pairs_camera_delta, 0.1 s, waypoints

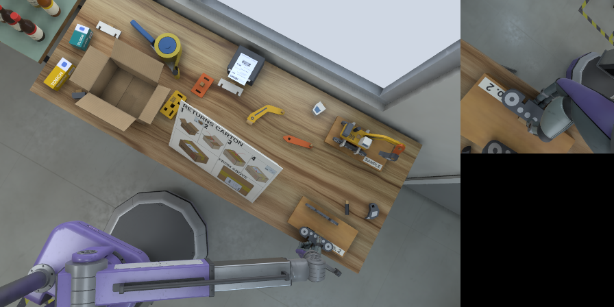R 338 347 1356, 42 -57 71, -36 61 70, 26, tips 15 27 122, 24 68 123, 6 68 123, -9 31 79, -19 32 71. Base. Camera 1416, 1 -10 -99

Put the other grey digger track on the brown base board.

position x=+2 y=-2 z=-7 rotation rx=-1.2 ry=-0.4 rz=-0.2 grip=-6 thumb thumb_x=+1 thumb_y=+6 thumb_z=-1 index index_x=+0 index_y=-2 index_z=+0 middle middle_x=+0 middle_y=-3 middle_z=-1 ring ring_x=+0 ring_y=-1 ring_z=-2 little little_x=+1 little_y=+0 little_z=-1 | base forward=+0 left=+0 turn_left=+0.0
